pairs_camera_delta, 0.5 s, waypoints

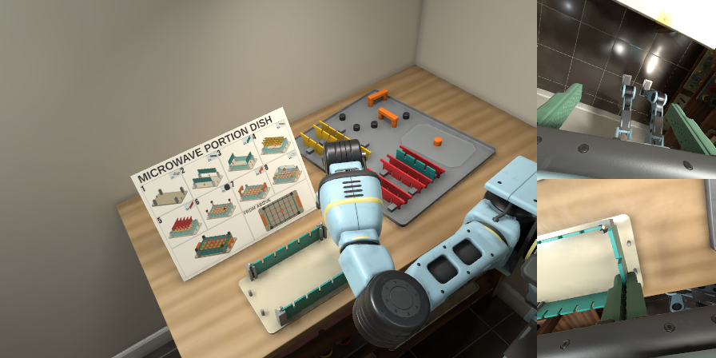R 174 103 983, 13 70 70, 85 -44 28, 3. L 503 441 406, 13 70 70, -64 -48 60, 110. Base. Camera 905, -13 -70 -70

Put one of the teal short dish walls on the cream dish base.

R: position x=-10 y=+19 z=+0 rotation rx=-0.4 ry=-0.2 rz=+0.4 grip=-3 | L: position x=+0 y=+0 z=+0 | base forward=+0 left=+0 turn_left=+0.0
